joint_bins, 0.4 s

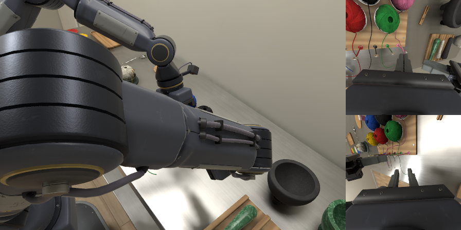R joints 37 25 12 97 17 62 -31, 447 -292 132, 11 62 -77, -4 -77 -63, 24. L joints -30 59 13 70 -9 48 39, 487 -203 126, 0 -43 -90, -5 -90 43, 1. Torso joints 505. Camera 158 -535 609, 48 55 -68, 77 -64 3

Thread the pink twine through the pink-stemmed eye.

129 135 135 132 143 118 122 55 162 153 159 111 145 109 79 8 128
